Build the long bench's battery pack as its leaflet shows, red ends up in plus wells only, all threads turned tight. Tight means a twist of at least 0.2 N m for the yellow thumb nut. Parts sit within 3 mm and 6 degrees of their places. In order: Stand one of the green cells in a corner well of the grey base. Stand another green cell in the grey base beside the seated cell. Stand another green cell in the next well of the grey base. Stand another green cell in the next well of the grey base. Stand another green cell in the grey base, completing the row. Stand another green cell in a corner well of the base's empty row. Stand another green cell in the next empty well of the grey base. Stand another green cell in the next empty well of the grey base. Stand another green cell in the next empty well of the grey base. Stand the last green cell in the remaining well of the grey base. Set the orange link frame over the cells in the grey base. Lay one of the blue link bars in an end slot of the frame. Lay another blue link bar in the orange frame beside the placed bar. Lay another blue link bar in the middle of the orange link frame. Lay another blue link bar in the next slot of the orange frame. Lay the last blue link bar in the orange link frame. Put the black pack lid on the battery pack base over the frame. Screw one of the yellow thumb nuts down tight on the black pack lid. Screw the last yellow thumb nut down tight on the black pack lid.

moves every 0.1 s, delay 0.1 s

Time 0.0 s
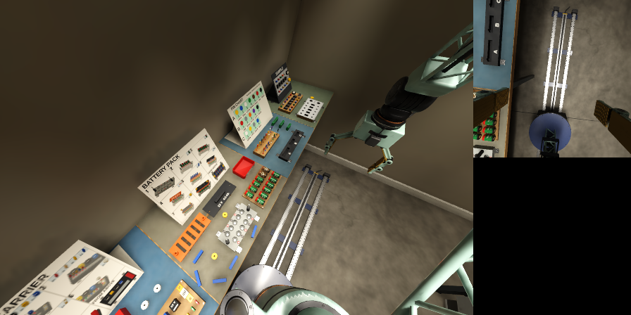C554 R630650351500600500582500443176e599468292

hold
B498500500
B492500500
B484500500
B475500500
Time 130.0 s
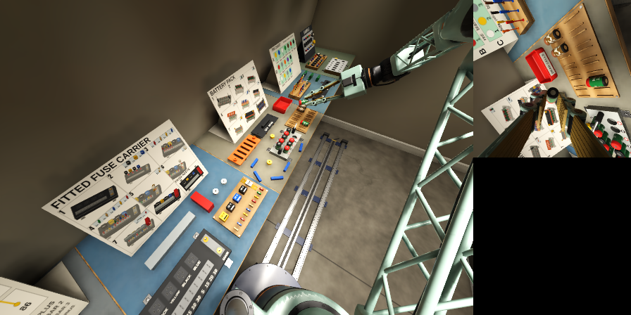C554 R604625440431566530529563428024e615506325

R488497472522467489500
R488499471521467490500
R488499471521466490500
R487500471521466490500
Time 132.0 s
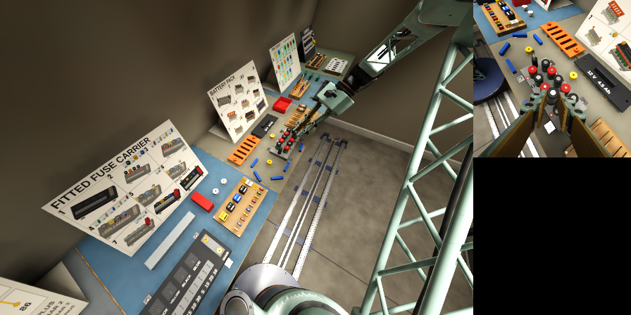C554 R585646397445582485473500596024e600499327

R500499500
hold
hold
R500502500
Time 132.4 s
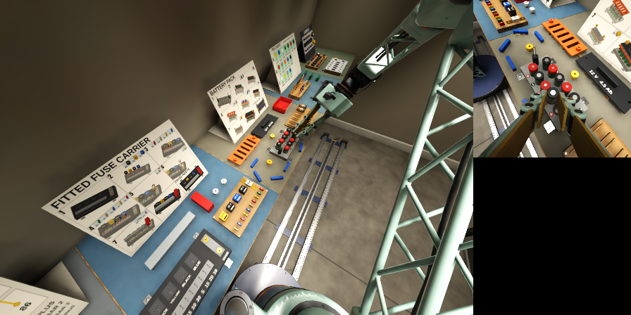C554 R585646397445582485473499596024e600499327

R500504500
R500506500500500499500
R501505500
R500505500
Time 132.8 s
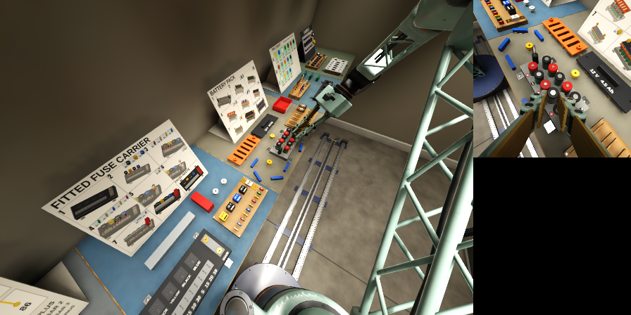C554 R585648397446583485473500596024e600500328

R500505500
R500506500
R501504500
R500502500
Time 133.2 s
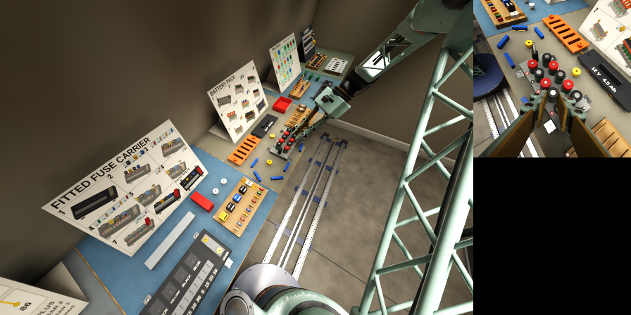C554 R585651397446583485473500596024e600501329

hold
R500500500
hold
R500500500500500500510
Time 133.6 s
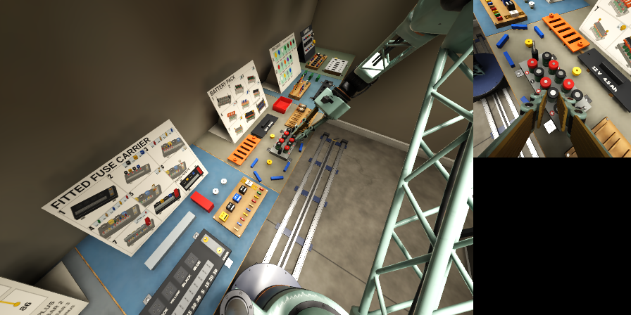C554 R585651397446583485473500596024e600501329

R500500500500500500504
hold
hold
R500494500499500500500
R500483501498500499500
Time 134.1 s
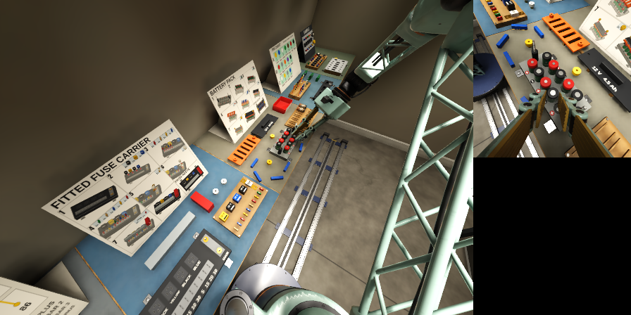C554 R585651397446583485473500596029e600501328

R501473503494500495500
R501466506489500490500
R502467515484500484500
R506473523480501478500
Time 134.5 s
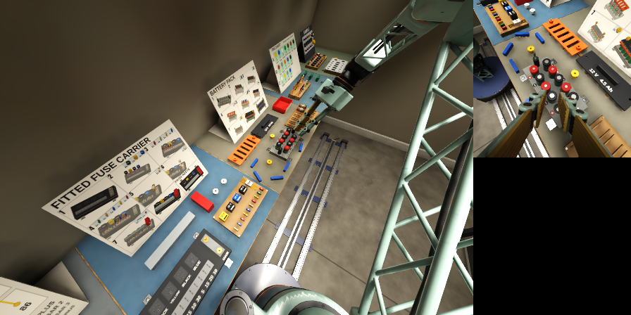C554 R586638399454586476474513596029e592498329

R509484531480503473500
R511494534482504470500
R512501535486505467500
R513504536490506464500
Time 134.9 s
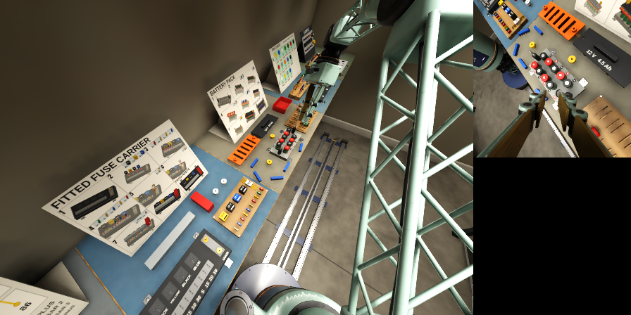C554 R591631412487588454493545589029e578516345

R513503536494507461500
R512504535499508459500
R511507533503508458500
R509516527507507459500
